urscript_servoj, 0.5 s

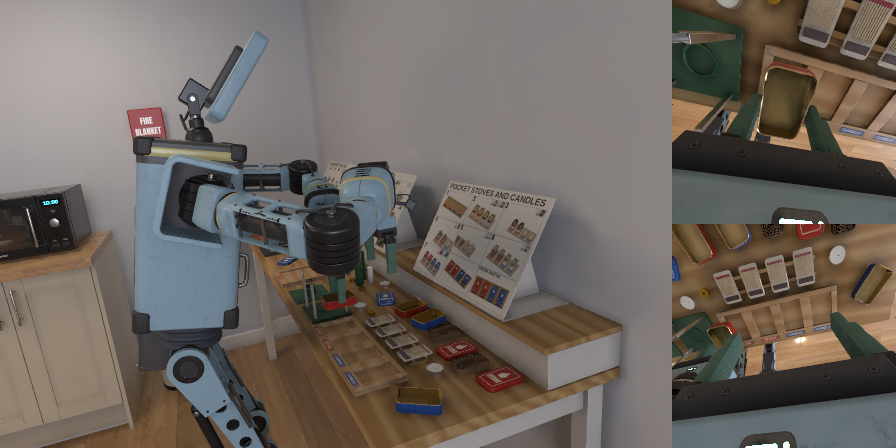R joints 80 57 -63 118 84 -103 58, 398 -281 1041, 0 -1 -100, 0 -100 1, 110. L joints 98 -8 -109 89 88 -72 100, 330 -115 910, -1 0 -100, 3 -100 -1, 55. Torso joints 502. Base. Camera 2 -1222 1386, 29 93 -23, 94 -32 -10
servoj([1.4021, 0.9967, -1.1066, 2.0589, 1.4643, -1.8018, 1.0038]) # right
rq_move(0) # right
servoj([1.7138, -0.1437, -1.9003, 1.5488, 1.5316, -1.2520, 1.7399]) # left
rq_move(128) # left
set_torso([0.502])
set_base([0.000, 0.000, 0.0000])

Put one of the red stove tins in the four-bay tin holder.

servoj([1.6421, -0.1539, -1.9487, 1.5001, 1.4734, -1.2082, 1.7280]) # left
rq_move(146) # left
